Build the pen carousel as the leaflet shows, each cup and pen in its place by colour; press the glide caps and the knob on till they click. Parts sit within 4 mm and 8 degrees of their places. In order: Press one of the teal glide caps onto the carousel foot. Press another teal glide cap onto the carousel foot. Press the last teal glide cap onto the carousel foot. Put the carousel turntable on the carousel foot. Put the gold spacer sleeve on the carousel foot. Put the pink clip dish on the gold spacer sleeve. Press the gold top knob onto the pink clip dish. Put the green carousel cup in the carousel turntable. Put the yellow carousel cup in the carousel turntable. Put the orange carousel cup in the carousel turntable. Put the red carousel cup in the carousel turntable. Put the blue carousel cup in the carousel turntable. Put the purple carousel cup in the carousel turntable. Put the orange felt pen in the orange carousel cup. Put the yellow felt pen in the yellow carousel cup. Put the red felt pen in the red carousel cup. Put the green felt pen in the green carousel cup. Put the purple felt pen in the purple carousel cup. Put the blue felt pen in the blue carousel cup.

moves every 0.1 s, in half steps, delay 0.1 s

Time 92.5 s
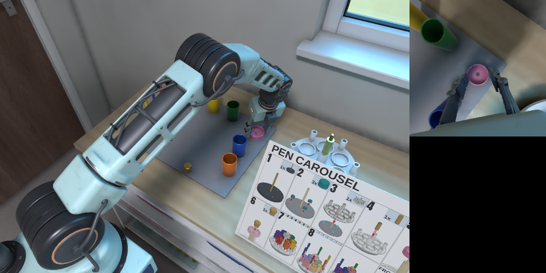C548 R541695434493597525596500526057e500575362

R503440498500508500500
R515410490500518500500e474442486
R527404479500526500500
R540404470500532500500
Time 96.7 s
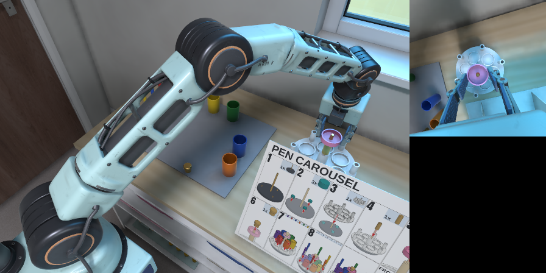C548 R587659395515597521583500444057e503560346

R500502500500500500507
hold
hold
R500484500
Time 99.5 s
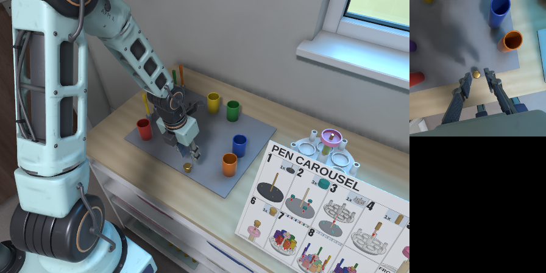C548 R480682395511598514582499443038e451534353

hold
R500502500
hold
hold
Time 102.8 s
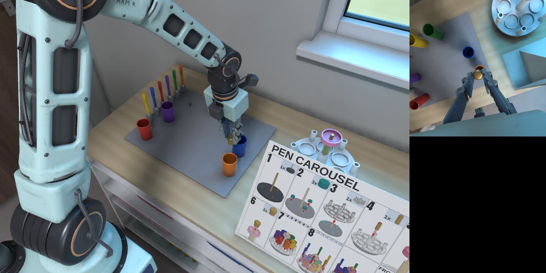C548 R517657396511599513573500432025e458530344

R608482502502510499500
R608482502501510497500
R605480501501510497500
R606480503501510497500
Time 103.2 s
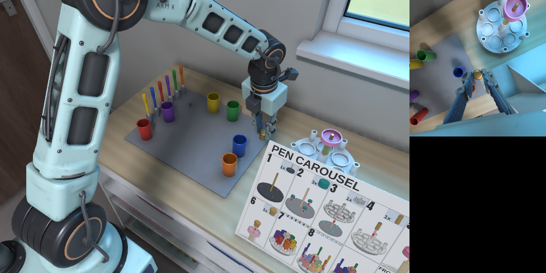C548 R540653396512599512568500427025e469536348

R608482502502510499500
R605482501502508499500
R608480502501508497500
R605482501501508497500
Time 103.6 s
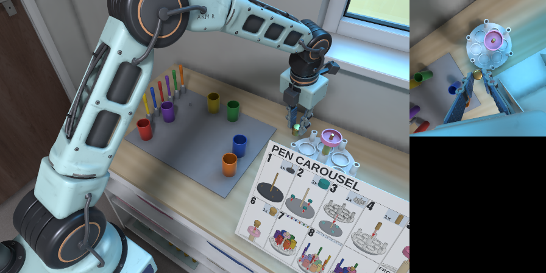C548 R563648396513599511563501422025e482545352

R600482502502506499500
R580486504502504499500
R558488504501504497500
R529492504
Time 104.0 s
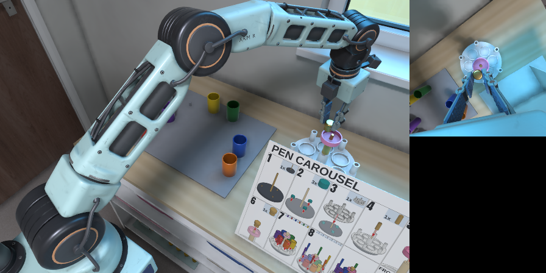C548 R584645396513599510559501419025e497559353

R510496500
hold
hold
R500500500
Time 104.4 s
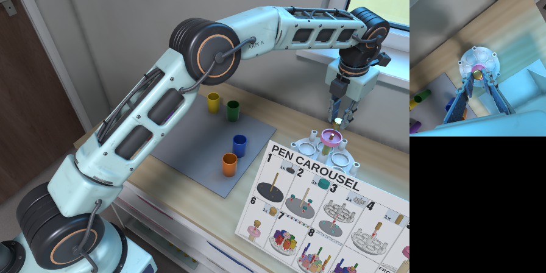C548 R588644397514598510558500419025e499562353

hold
R499506498
R497520495
R497528495
R498528497
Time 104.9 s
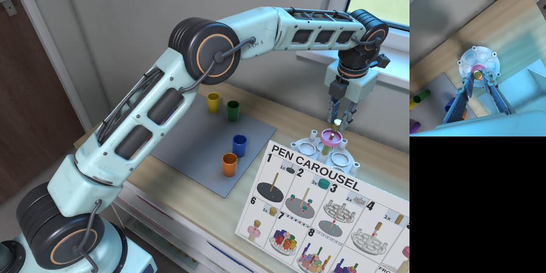C548 R587647396514598510558500419025e499562353

R498524501
R498518501
R500516500
R500516500
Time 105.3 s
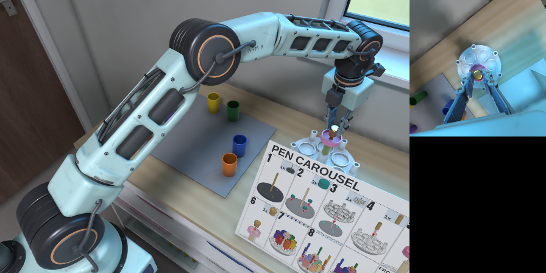C548 R587651396514598510558500419025e499562354

R500518500
R499516498
R499518498
R497524499
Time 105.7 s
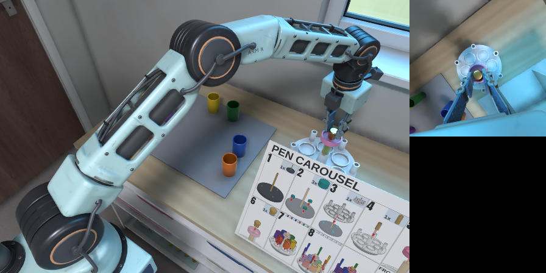C548 R587653396515598511558500419025e499563354

R497530499
R496534498
R496538498
hold
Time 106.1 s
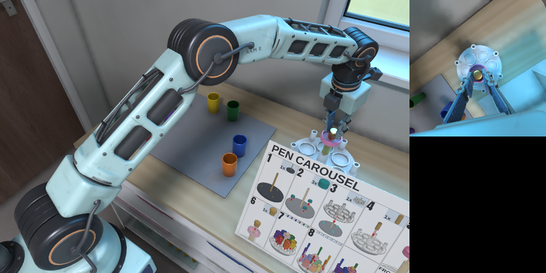C548 R587654396516598511558500419025e499562354

hold
R497520499
R500504500
R500498500
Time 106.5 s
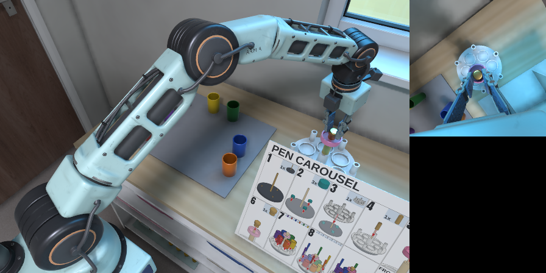C548 R587654396516598511558500419025e499562354

R500496500
hold
hold
R498496501500500500510
R498496501500500500509
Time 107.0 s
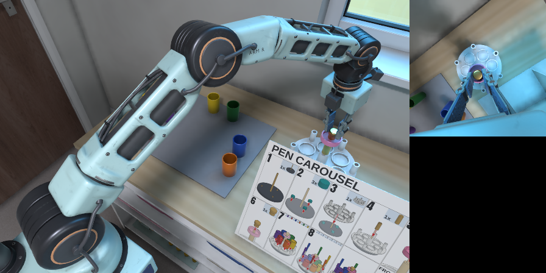C548 R587654396514598510558500419025e499563354

hold
hold
R500486500
R499462498
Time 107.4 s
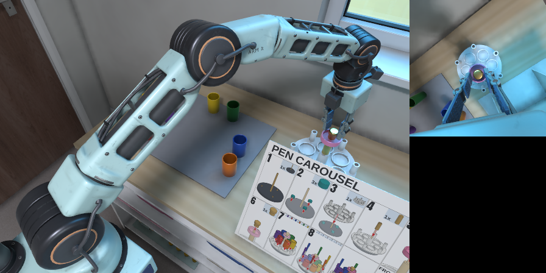C548 R587653396515598510558500419035e499563354

R488440508500498500500
R472430526500494500500
R452440547502492499500
R436470558502492499500e451472521
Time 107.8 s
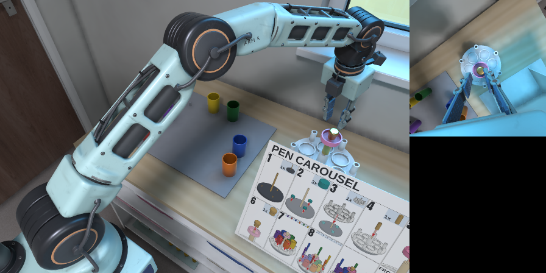C548 R584642399514598511560500420034e496558353

R427498567502490499500
R426516570501490497500
R428526568501490497503
R428532568502488499500
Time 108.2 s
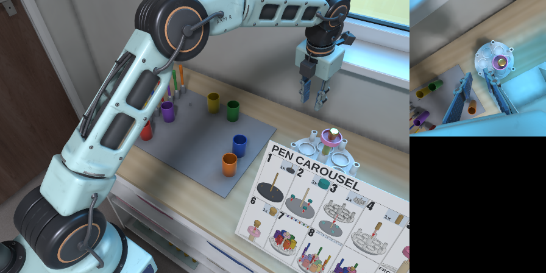C548 R568640414515598513566500425034e484552359

R428536568502488499510
R429536566502490499500
R427536567502490499513
R429536566502488499500
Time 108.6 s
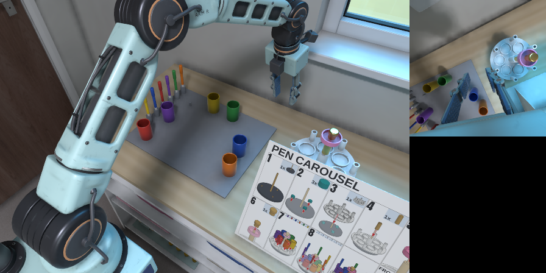C548 R554646427515598515571500430046e478552363

R430536565503488498506
R429538566504488499500
R427540567504490499500
R432544563502490499500
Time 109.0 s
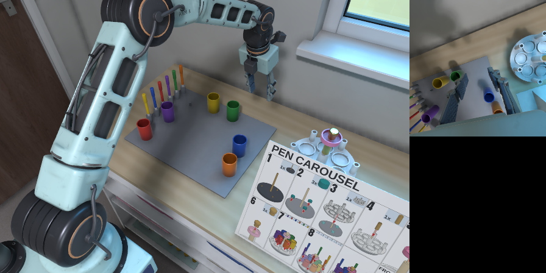C548 R538654441515597518577500436058e472554369

R435552561502490499500
R442558557502492499500
R453558542502494499500
R473552524502496499500
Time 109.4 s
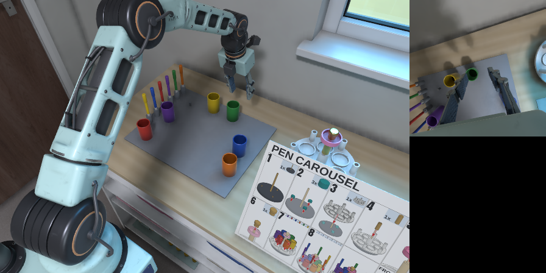C548 R524666454515597520581500442058e467561376

R490536510
hold
hold
hold
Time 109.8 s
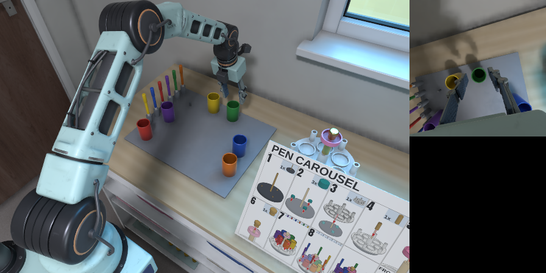C548 R520674458515597521582500443058e466565379

R500500500
R501514502
R501538502e502522513
R501550502500498500500e503526515
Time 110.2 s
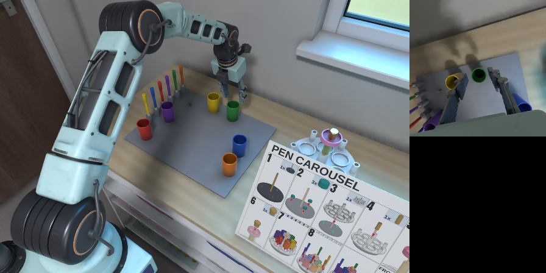C548 R520674458515597521582500443058e466565379

R499542503e502522511
R501526502502500499485
R500512500
hold
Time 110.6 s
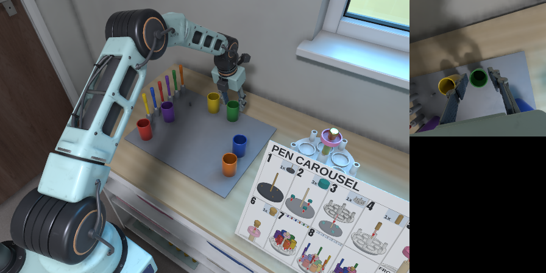C548 R521683458515597521583500443056e467570382

hold
hold
R500500500500500500496
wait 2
R502474499
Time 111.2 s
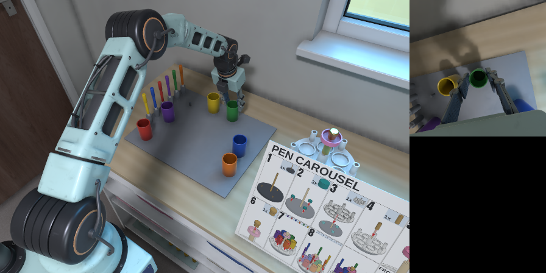C548 R520684458515597521582500443047e467570382

R504444499
R515418494500502500500
R532410490498504501500
R554414483498504501500
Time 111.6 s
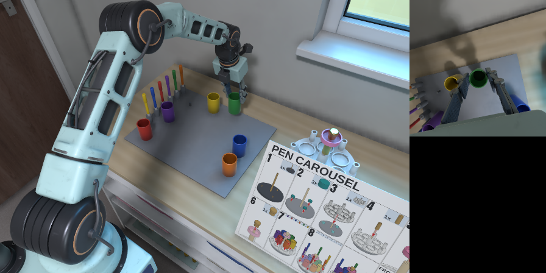C548 R523671457515596521582500443047e466565379

R570428479500504500500
R585446476500504500500
R595458472500504500500
R595470469500504500500
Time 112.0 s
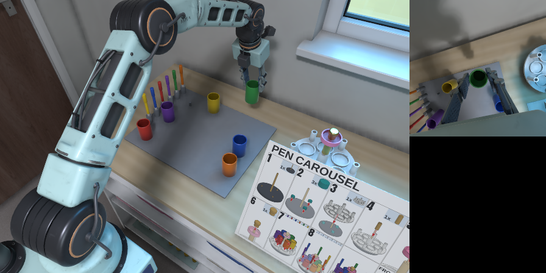C548 R539656453515597520580500440047e473562374

R596472464500506500500
R593472459500506500500
R591474452502504499500
R588472445502504499500
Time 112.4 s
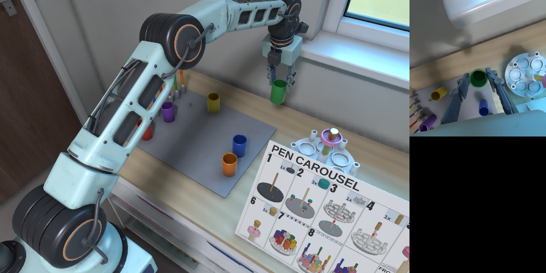C548 R559650444516597520578500437047e485567371

R584472438500506500500
R576474434500506500500
R572478429499506498500
R572486424499506498500
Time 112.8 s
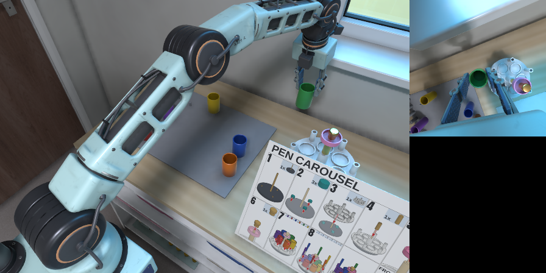C548 R577644431517597520575500434047e495570364

R567504425500504500500
R561538434500504500500
R549566447500504500500
R532588466499504498500
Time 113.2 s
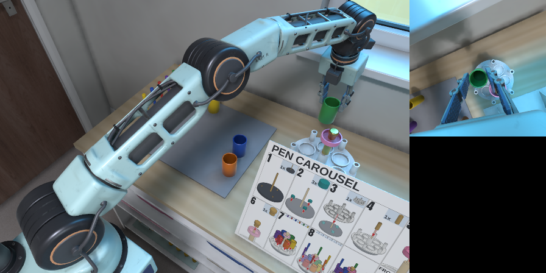C548 R591648415517597519573501432047e503573357

R519594478499504498500
R509580492
R503556498e501522509
R502528499e498512508
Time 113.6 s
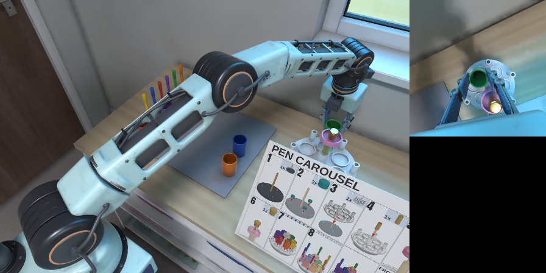C548 R595666411518597518572500430047e507580356

hold
hold
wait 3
R498498501
hold
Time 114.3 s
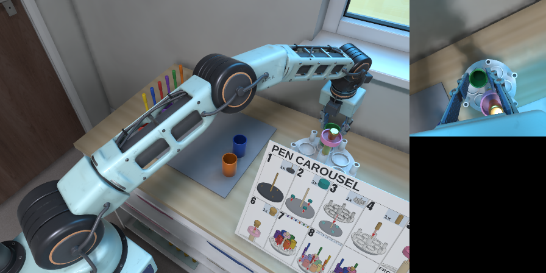C548 R595668411518597518572500430047e507581357

hold
hold
R502510499
R503518498
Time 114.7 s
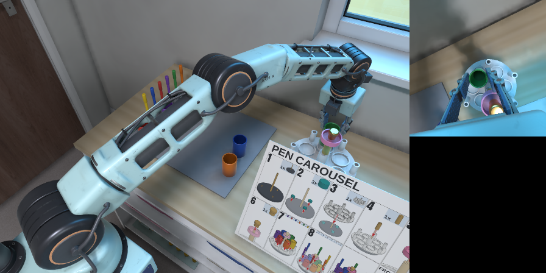C548 R595668411518597518572500430047e507581357

R502522499
R500518500
R500516500
R500516500
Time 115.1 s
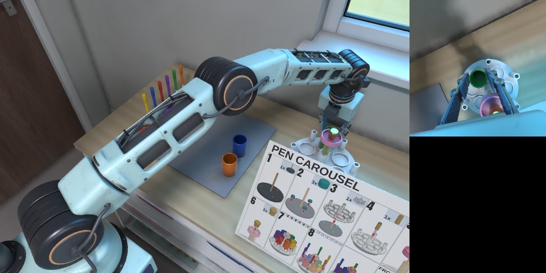C548 R595673411518597518572500430047e508583357

R500514500
R500510500
R500506500
hold
